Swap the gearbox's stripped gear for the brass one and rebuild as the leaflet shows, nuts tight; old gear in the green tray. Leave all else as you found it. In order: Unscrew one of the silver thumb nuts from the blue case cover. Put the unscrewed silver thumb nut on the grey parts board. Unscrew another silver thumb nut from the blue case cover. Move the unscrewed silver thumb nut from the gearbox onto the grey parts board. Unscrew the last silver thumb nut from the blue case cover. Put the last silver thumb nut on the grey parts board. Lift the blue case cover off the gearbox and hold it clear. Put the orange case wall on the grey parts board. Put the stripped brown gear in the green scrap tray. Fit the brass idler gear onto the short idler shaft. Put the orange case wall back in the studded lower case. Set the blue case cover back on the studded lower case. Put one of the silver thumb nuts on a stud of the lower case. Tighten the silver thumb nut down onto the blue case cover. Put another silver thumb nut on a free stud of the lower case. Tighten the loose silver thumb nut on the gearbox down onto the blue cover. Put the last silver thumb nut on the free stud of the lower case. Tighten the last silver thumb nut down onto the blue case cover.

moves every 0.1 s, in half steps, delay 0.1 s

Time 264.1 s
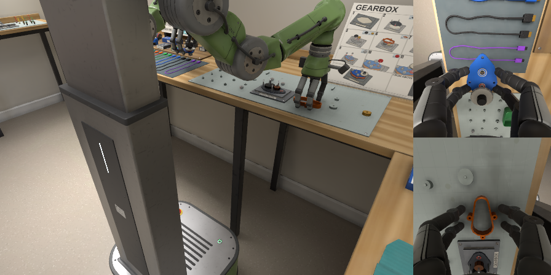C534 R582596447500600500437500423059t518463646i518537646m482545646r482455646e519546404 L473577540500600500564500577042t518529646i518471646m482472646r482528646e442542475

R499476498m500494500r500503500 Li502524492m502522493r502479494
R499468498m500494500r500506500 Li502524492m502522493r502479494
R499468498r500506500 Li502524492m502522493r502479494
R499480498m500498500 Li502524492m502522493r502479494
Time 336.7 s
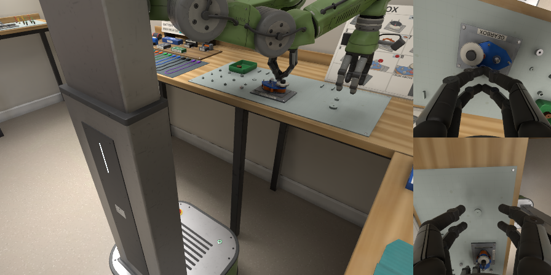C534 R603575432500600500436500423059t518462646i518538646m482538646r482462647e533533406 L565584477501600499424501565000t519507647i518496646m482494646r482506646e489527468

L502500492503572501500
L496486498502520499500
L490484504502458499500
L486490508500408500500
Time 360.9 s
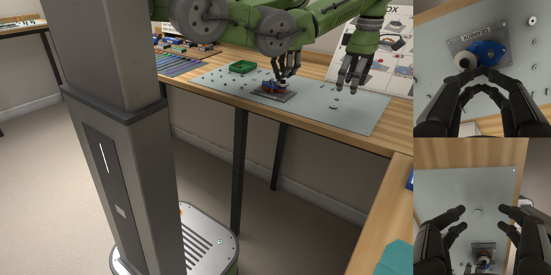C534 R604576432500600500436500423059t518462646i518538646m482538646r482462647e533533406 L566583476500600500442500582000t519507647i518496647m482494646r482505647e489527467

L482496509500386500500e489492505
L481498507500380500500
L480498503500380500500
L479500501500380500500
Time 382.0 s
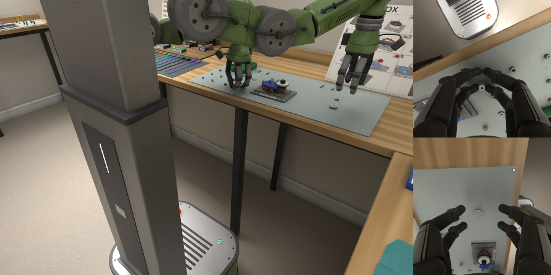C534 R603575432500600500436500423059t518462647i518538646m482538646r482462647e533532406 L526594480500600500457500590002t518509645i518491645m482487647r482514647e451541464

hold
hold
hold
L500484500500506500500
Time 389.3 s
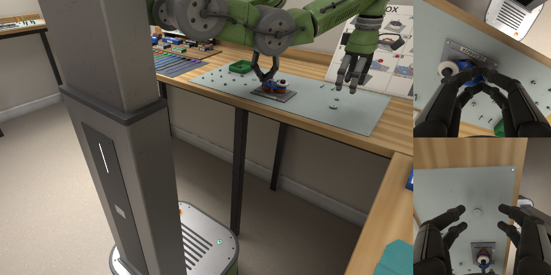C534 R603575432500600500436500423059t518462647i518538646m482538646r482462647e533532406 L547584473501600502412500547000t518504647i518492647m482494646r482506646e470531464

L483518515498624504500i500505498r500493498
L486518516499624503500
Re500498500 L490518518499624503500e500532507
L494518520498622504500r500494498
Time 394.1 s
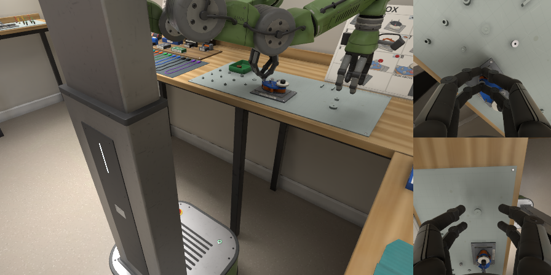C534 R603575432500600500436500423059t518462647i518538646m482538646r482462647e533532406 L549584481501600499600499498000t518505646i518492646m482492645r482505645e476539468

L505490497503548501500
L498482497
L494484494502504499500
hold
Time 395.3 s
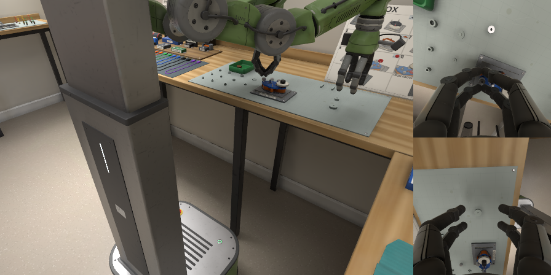C534 R603575432500600500436500423059t518462646i518538646m482538646r482462647e533532406 L550582480500600500596500472000t518505646i518492646m482493646r482506646e476537467

L479500501500384500500r500496499
L481500495500382500500m500504499
L481500493500380500500
L485500491500380500500
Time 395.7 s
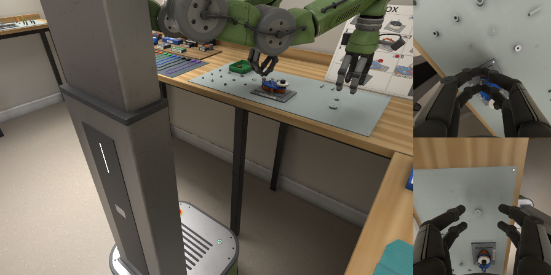C534 R603575432500600500436500423059t518462646i518538646m482538646r482462647e533532406 L546582480500600500585500553000t518505646i518492646m482492646r482506646e471534467

L487498487500380500500
L491498485500380500500
L495498484500380500500
L498500482500380500500
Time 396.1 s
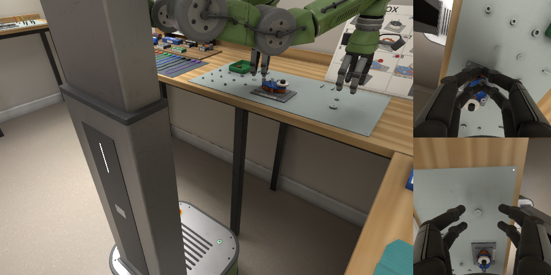C534 R603575432500600500436500423059t518462647i518538646m482538646r482462647e533532406 L545582477500600500512500599000t518505646i518492646m482493646r482506646e469529465

L503500482500380500500
L506500482500380500500
L509498488500382500500
L512498488499382498500
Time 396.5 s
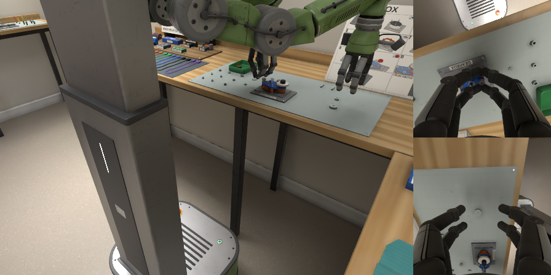C534 R603575432500600500436500423059t518462647i518538646m482538646r482462647e533532406 L546582474500600500439499579000t518505646i518492646m482493646r482506646e469525465

L514498492499380498500
L514500496500388500500
L509514499500430500500i500504498
L500528500499482498500
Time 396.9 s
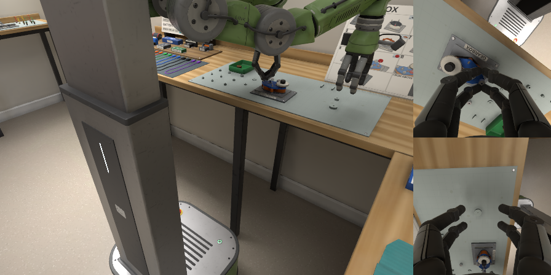C534 R603575432500600500436500423059t518462647i518538646m482538646r482462647e533532406 L549582472499600500400499498000t518505646i518492646m482493646r482506646e473520464

L488522500501544497500
L479518501500594500500
L477518505499618503500m500503499r500496499
L479518508499622503500i500503499
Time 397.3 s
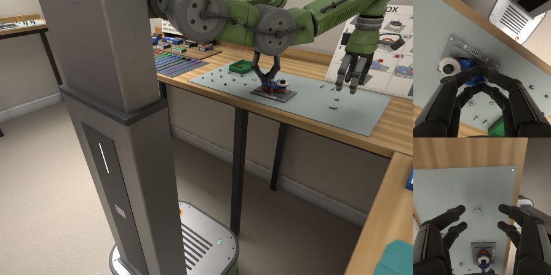C534 R603575432500600500436500423059t518462647i518538646m482538646r482462647e533532406 L548584472501600501404501527000t518505646i518492646m482493645r482506645e471523464

L482516513499622503500
L484516517499624503500
L488516519499624503500
L491516520500624504500
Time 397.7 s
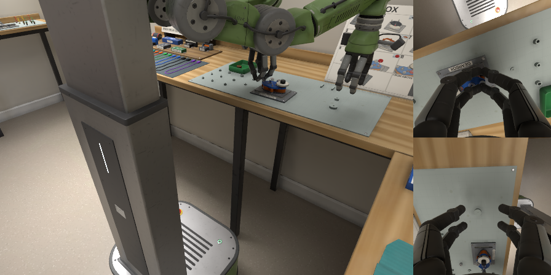C534 R603575432500600500436500423059t518462647i518538646m482538646r482462647e533532406 L545584475502600501471500596000t518505646i518492646m482493645r482506645e468528465

L496516521500622504500
L501516521500622504500m500502500
L504516518500622504500r500498500
L508516516502622503500
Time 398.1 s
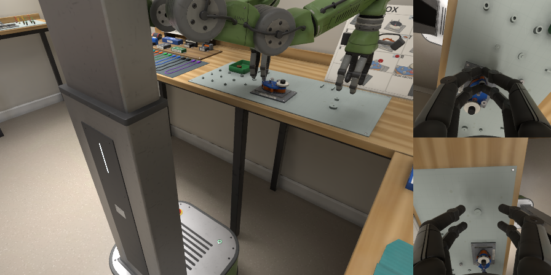C534 R603575432500600500436500423059t518462647i518538646m482538646r482462647e533532406 L545584479501600500547499589000t518505646i518492646m482493645r482505645e469531466

L512516512501622502500
L512516509501622502500
L514516503501622502500
L515512498503614501500
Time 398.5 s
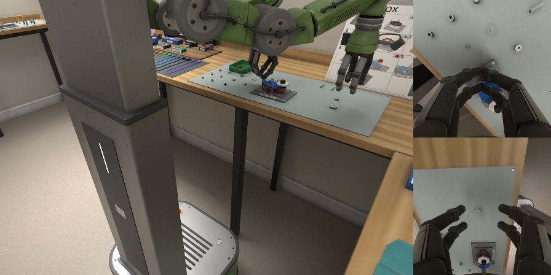C534 R603575432500600500436500423059t518462647i518538646m482538646r482462647e533532406 L549584481501600499600499509000t518505646i518492646m482492645r482504645e474534468

L508498498503574501500m500503500r500499500
L499484498503522501500
L491482501502458499500r500499499
L483490499502408499500
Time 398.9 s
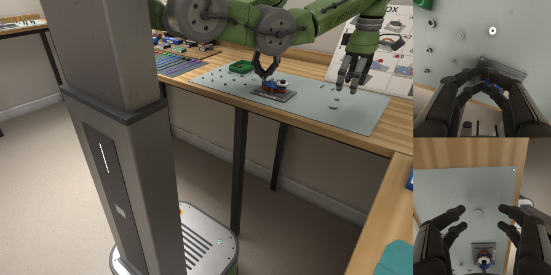C534 R604575432500600500436500423059t518462646i518538646m482538646r482462647e533532406 L551583481500600500596500472000t518505646i518492646m482492646r482505646e475534468

L477496498500384500500
L478498495500380500500
L481500493500380500500r500497499
L484500489500380500500
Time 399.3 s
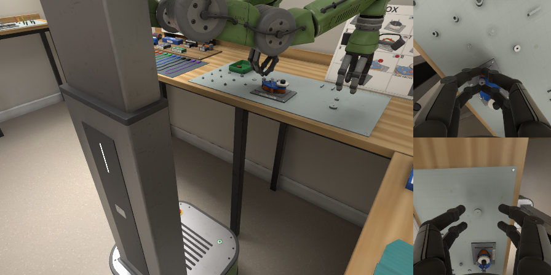C534 R603575432500600500436500423059t518462647i518538646m482538646r482462647e533532406 L547582480500600500585500553000t518505646i518492646m482493646r482506645e471530467

L488500484500380500500
L489500483500380500500m500503499
L494498483500380500500
L498498482500380500500
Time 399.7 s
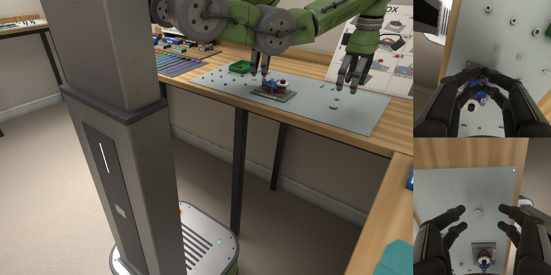C534 R603575432500600500436500423059t518462646i518538646m482538646r482462647e533532406 L545582478500600500523500597000t518505646i518492646m482493646r482506645e468527466

L503498482500382500500
L505498485499380498500
L509498488499380498500
L512500488500380500500
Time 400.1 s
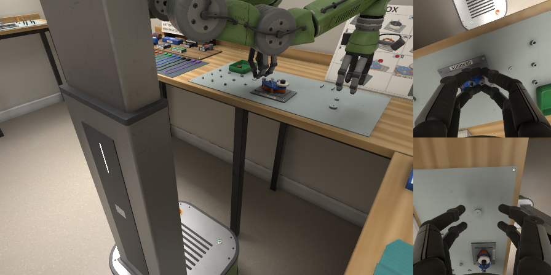C534 R603575432500600500436500423059t518462646i518538646m482538646r482462647e533532406 L546582474500600500430500572000t518505646i518492646m482493646r482506645e469521464

L514500492500380500500
L514502496499388498500r500496499
L508514498499430498500
L500528500500482500500
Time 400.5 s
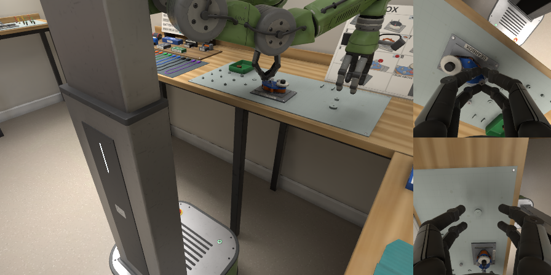C534 R603575432500600500436500423059t518462647i518538646m482538646r482462647e533532406 L549583472500600500400500498000t518505646i518492646m482493646r482506646e473517464

L488522500500546500500
L481518500500594500500r500496499
L479516504498618501500
L479516508497622502500
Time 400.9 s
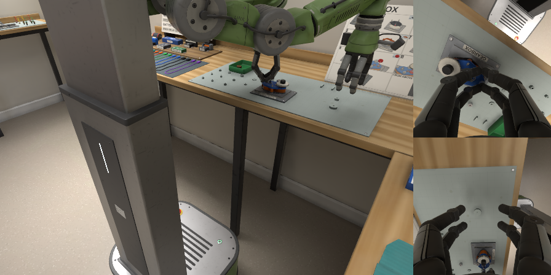C534 R603575432500600500436500423059t518462647i518538646m482538646r482462647e533532406 L548584472501600501404500527000t518505646i518492646m482493645r482506645e471520464

L482516513498624504500
L483516515499624503500t500497499
L487516517499622503500
L491516520499622503500
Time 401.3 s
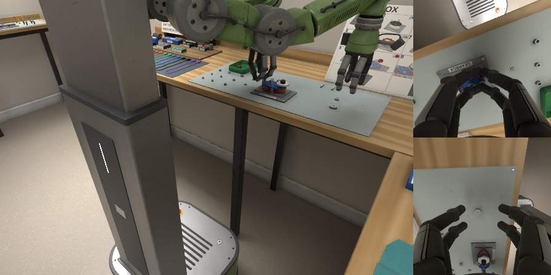C534 R603575432500600500436500423059t518462647i518538646m482538646r482462647e533532406 L545584475501600500460500592000t518505646i518492646m482493645r482506645e468524465

L496516521499622503500
L500516519502622503500
L505516516502622503500
L509516515502622503500
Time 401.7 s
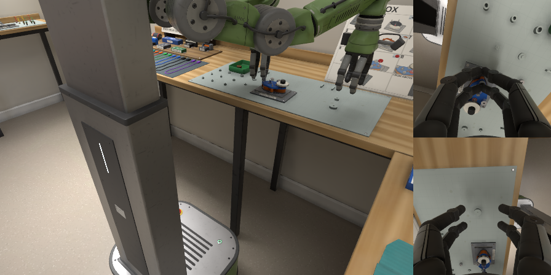C534 R603575432500600500436500423059t518462647i518538646m482538646r482462647e533532406 L545584479502600500556499583000t518505646i518492646m482493645r482505645e469529466

L512516512502624503500
L514516508502624503500r500498500
L515516502501622502500
L513512499501612502500t500498499
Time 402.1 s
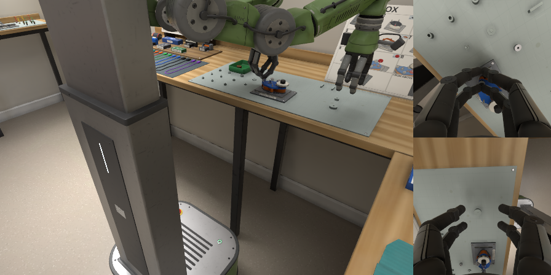C534 R603575432500600500436500423059t518462647i518538646m482538646r482462647e533532406 L548584481501600500598499519000t518505646i518492646m482492645r482505645e473531468

L508498498503572501500
L501484497503528501500
L495482496502508499500
L493490493
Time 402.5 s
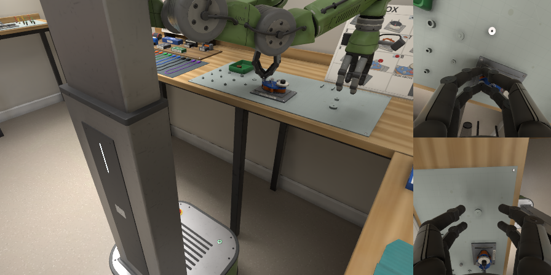C534 R604575432500600500436500423059t518462647i518538646m482538646r482462647e533532406 L551583481500600500594500466000t518505646i518492646m482492646r482506646e475531467

hold
hold
hold
hold
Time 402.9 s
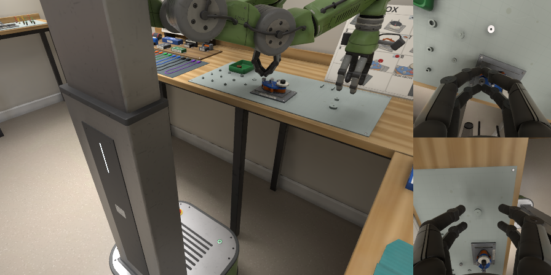C534 R603575432500600500436500423059t518462647i518538646m482538646r482462647e533532406 L550582480500600500594500465000t518505646i518492646m482492646r482506646e475532467

hold
L489498502500450500500
L480498503500400500500
L478500499500382500500
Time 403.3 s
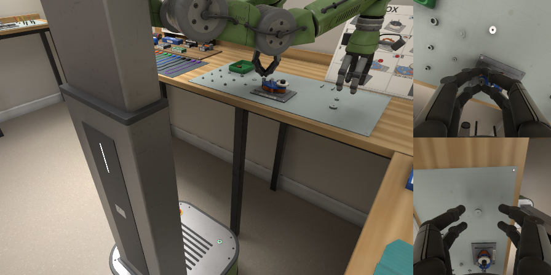C534 R603575432500600500436500423059t518462646i518538646m482538646r482462647e533532406 L549582480500600500599500490000t518505646i518492646m482492646r482506646e473530467

L481500495500382500500
L484498493500380500500
L485498491500380500500e486490497
L487500487500380500500e490500495
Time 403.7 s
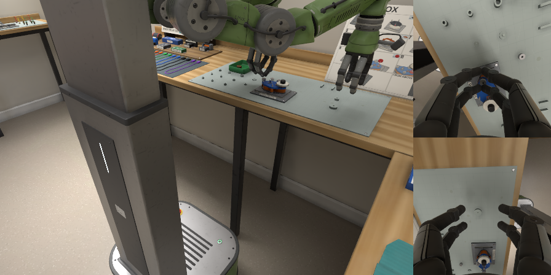C534 R603575432500600500436500423059t518462647i518538646m482538646r482462647e533532406 L546582479500600500571500570000t518505646i518492646m482492646r482506646e470527466

L491500485500380500500e492504495
L495498484500380500500e497502495
L497500483500380500500m500504499r500496499e500500496
L501500483500380500500e504500495
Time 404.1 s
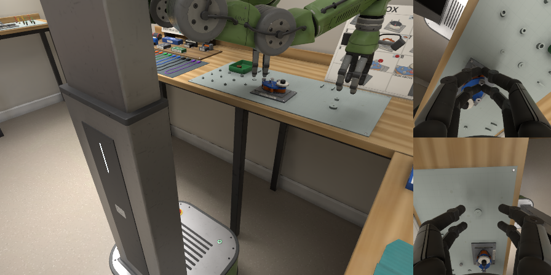C534 R603575432500600500436500423059t518462647i518538646m482538646r482462647e533532406 L545582476500600500490500599000t518505646i518492646m482492646r482506646e469527465

L507498484500380500500e507496496
L509498485499380498500e511496498
L512498488499380498500e512494497
L514500492500380500500
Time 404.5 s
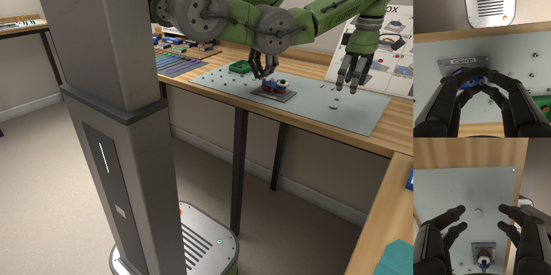C534 R603575432500600500436500423059t518462646i518538646m482538646r482462647e533532406 L547582473500600500416500555000t518505646i518492646m482493646r482506646e470526464

L514502496500390500500
L507516500499430498500
L500528500499482498500
L490522499500546500500
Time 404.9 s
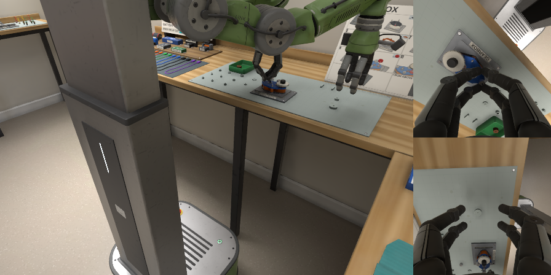C534 R603575432500600500436500423059t518462646i518538646m482538646r482462647e533532406 L550584472500600500400500494000t518505646i518492646m482493646r482506646e473524464

L481518500500596500500
L479518504498618501500m500503499r500496499
L479518508499622503500
L481516512499622503500
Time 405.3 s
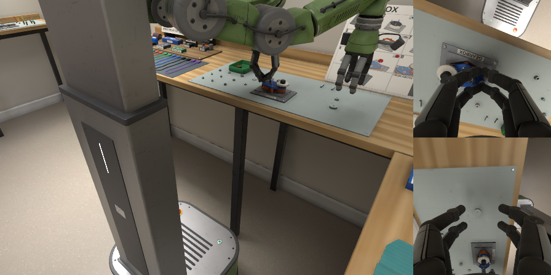C534 R603575432500600500436500423059t518462647i518538646m482538646r482462647e533532406 L547584473501600501412501547000t518505646i518492646m482493645r482506645e470527464

L483516515499622503500
L487516517499624503500
L491516520500624504500
L495516519500622504500
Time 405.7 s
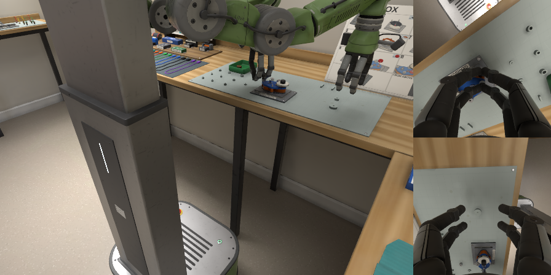C534 R603575432500600500436500423059t518462646i518538646m482538646r482462647e533532406 L545584476502600501492500600000t518505646i518492646m482493645r482506645e468533465

L500516519500624504500
L504516518500622504500
L508516516502622503500
L512516512502624503500
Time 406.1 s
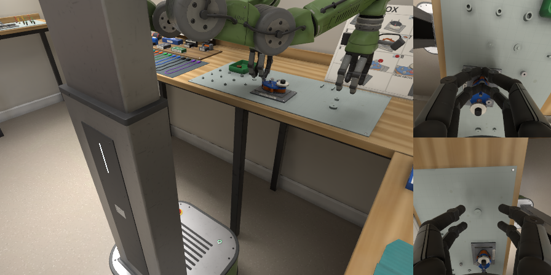C534 R603575432500600500436500423059t518462647i518538646m482538646r482462647e533532406 L546584480501600500573499569000t518505646i518492646m482492645r482505645e471536467

L512516509502622503500
L514516503501622502500
L513512499501614502500
L508498498503572501500
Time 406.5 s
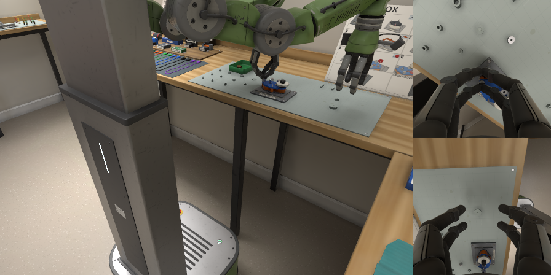C534 R603575432500600500436500423059t518462647i518538646m482538646r482462647e533532406 L549584481501600499600499497000t518505646i518492646m482492645r482505645e475538468

L499484498503520501500
L490482499502458499500
L481490500502408499500
L477496498500384500500e482494497
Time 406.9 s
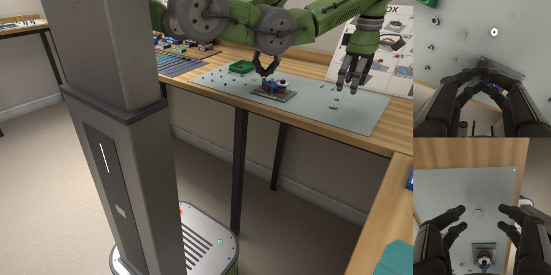C534 R604575432500600500436500423059t518462647i518538646m482538646r482462647e533532406 L550582481500600500599500490000t518505646i518492646m482493646r482506646e475536468

L478498495500380500500
L483498492500380500500
L485500488500380500500
L489500486500380500500
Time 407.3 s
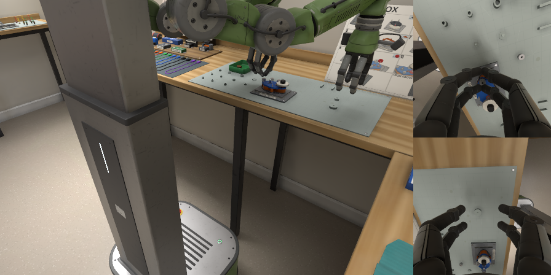C534 R603575432500600500436500423059t518462647i518538646m482538646r482462647e533532406 L546582480500600500571500571000t518505646i518492646m482493646r482506646e471533467

L489500483500380500500
L492500484500380500500
L497500483500380500500
L503498482500382500500e504488495
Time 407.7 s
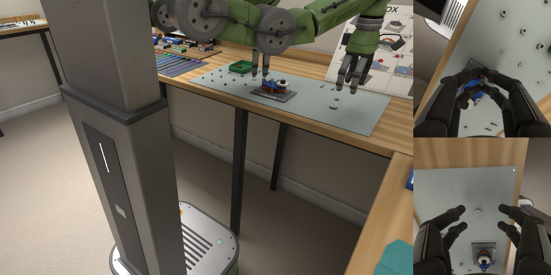C534 R603575432500600500436500423059t518462647i518538646m482538646r482462647e533532406 L545582476500600500490500599000t518505646i518492646m482493646r482506646e469529465

L506498482500382500500
L510500486499380498500
L513498490499380498500e511488498
L512498493500380500500e516492499
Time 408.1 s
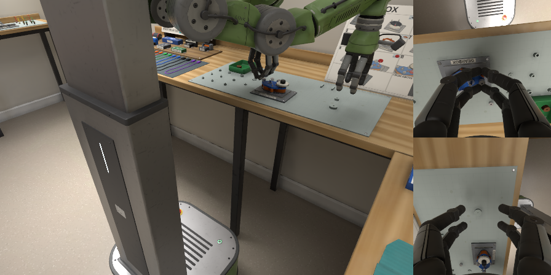C534 R603575432500600500436500423059t518462647i518538646m482538646r482462647e533532406 L546582473500600500423500564000t518505646i518492646m482493646r482506646e470526464

L511502495500388500500
L508516498499428498500
L500528500499482498500
L490522499500546500500
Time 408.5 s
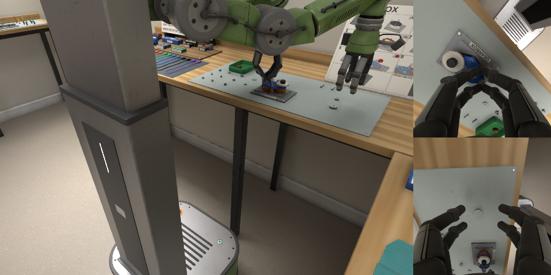C534 R603575432500600500436500423059t518462647i518538646m482538646r482462647e533532406 L549584472500600500400500494000t518505646i518492646m482493645r482506646e473525464

L481518500500596500500
L479516504498618501500
L479516508499622503500
L482516513499622503500
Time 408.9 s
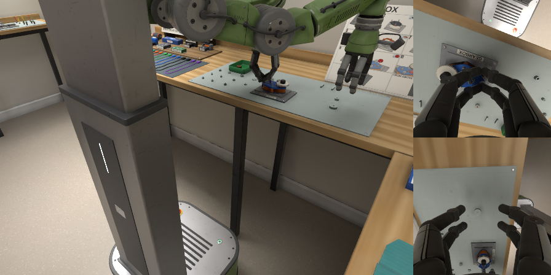C534 R603575432500600500436500423059t518462647i518538646m482538646r482462647e533532406 L547584473501600501412501548000t518505646i518492646m482493645r482506645e470528464

L483516515499622503500
L487516517499622503500
L493516519499624503500
L498516520500624504500
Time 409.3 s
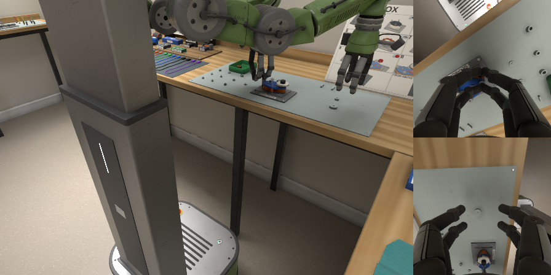C534 R603575432500600500436500423059t518462646i518538646m482538646r482462647e533532406 L545584476502600501492500600000t518505646i518492646m482493645r482506645e468534465

L502516518500622504500m500502499
L505516516500622504500
L508516514502622503500
L511514510501622502500m500503500r500498500
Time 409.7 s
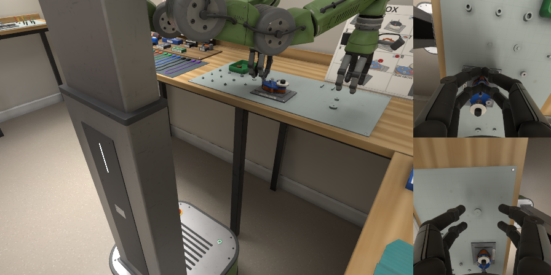C534 R603575432500600500436500423059t518462647i518538646m482538646r482462647e533532406 L546585480501600500573499569000t518505646i518492646m482492645r482505645e471536467

L511514507501624502500
L513514502502624503500
L513512499504614502500
L508498497503572501500
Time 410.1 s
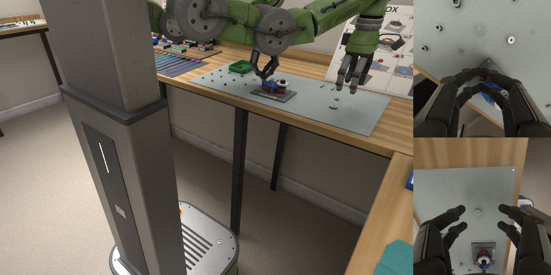C534 R603575432500600500436500423059t518462647i518538646m482538646r482462647e533532406 L550585481500600500599500487000t518505646i518492646m482492645r482505645e476539468

L501484497500528500500
L495482496
L493488493502502499500
hold
